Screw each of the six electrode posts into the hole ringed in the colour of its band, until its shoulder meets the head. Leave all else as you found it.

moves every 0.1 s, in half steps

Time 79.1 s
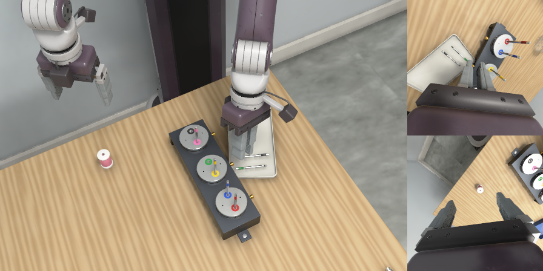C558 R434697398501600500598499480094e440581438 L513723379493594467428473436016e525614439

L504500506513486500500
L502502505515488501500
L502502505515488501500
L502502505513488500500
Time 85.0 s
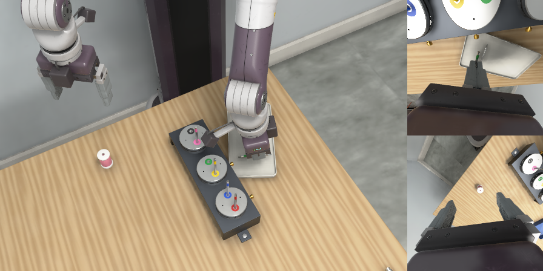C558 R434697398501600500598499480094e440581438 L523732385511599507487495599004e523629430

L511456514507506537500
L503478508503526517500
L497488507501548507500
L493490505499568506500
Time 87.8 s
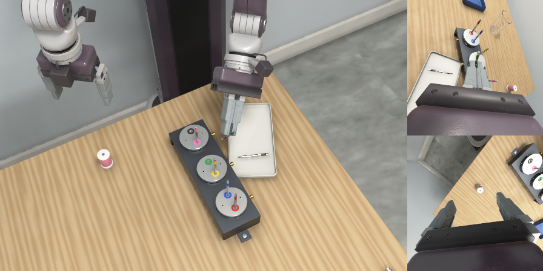C558 R434697398501600500598499480094e440581438 L504716386477555420406465502004e522615448

Re501500498 L477492491448542470500e507560503
L474504485463544471500
L472514480471548477500
L472520475476550482500
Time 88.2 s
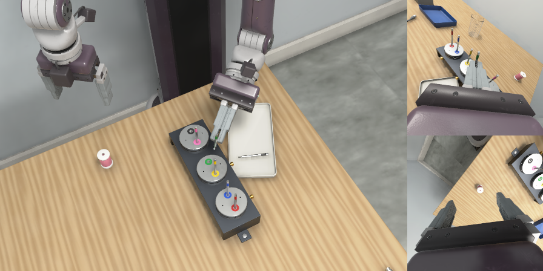C558 R434697398501600500598499480094e440581438 L498717382458538418410490542004e525627447

L479518479480544486500
L485514486485536490500
Re501500498 L494508495491520496500e521530517
L500502500498506499500e508514511
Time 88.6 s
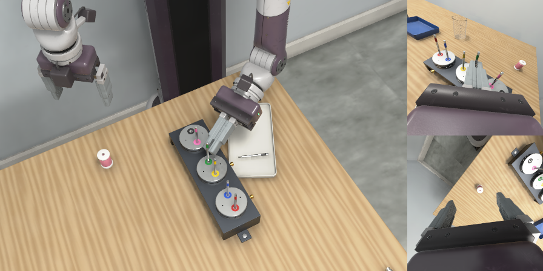C558 R434697398501600500598499480094e440581438 L495720379443534425420501561004e531636447

Le502502501
hold
hold
L502498501
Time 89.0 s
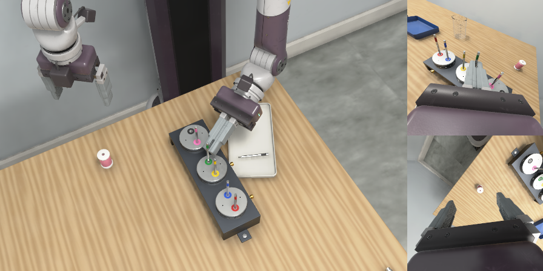C558 R434697398501600500598499480094e440581438 L495720379443534425420501561004e531637447

hold
L501504503
L501508503
L502508501
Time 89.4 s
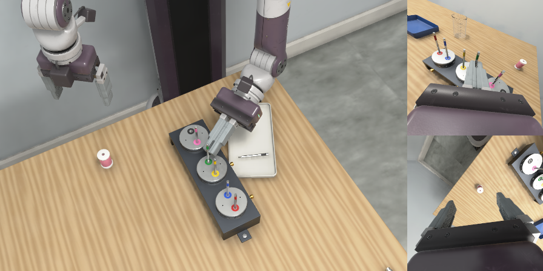C558 R434697398501600500598499480094e440581438 L495722379443534425420501561004e531638447

L502506501
L501504503
L501502503500502500500
L500500500500516500500
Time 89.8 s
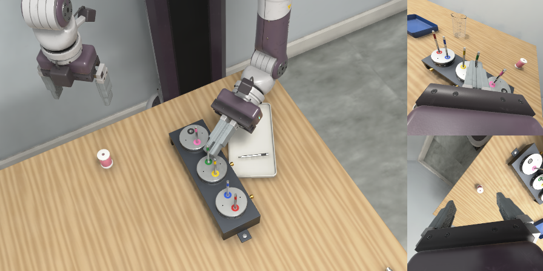C558 R434697398501600500598499480094e440581438 L495722379443534425421501561004e531639446

L500500500500530500500
L501500498500534500500
L501500498500534500500
L500496500498534499500
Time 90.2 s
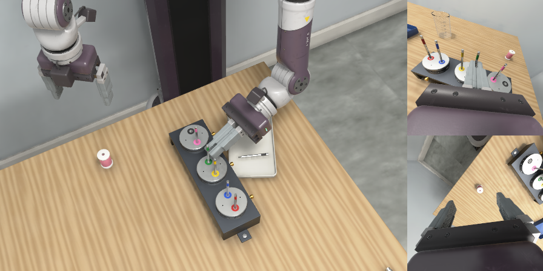C558 R434697398501600500598499480094e440581438 L495723379423534445442500581004e538641442

L500494500498532499500
L502494501498520499500
hold
hold
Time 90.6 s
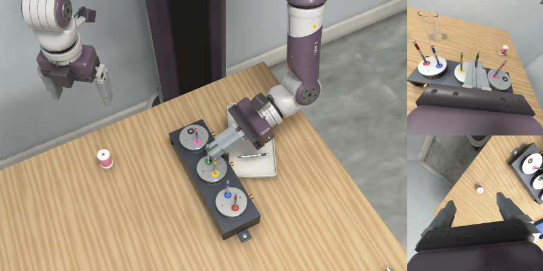C558 R434697398501600500598499480094e440581438 L496723379418535455452501588004e542643439

hold
L501498503500500500500
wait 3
L501498503500500500510
L501498503500500500508
